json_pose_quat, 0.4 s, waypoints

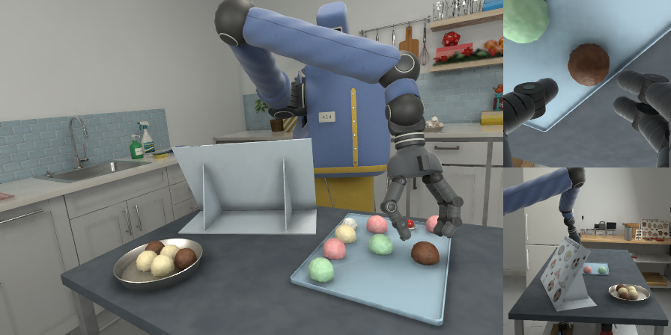R 756 149 77, 32 9 -94, -26 96 0, 58, tips 0 -41 177, 15 39 178, -15 40 178. Camera 1425 -33 371, -94 -26 -20, -25 96 -9
{"arm": {"position": [0.756, 0.149, 0.077], "rotation": [0.168, -0.130, 0.977, 0.022], "gripper": 0.058, "thumb": [0.000, -0.041, 0.177], "index": [0.015, 0.039, 0.178], "middle": [-0.015, 0.040, 0.178]}}

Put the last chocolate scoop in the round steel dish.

{"arm": {"position": [0.756, 0.149, 0.037], "rotation": [0.169, -0.129, 0.977, 0.024], "gripper": 0.059}}
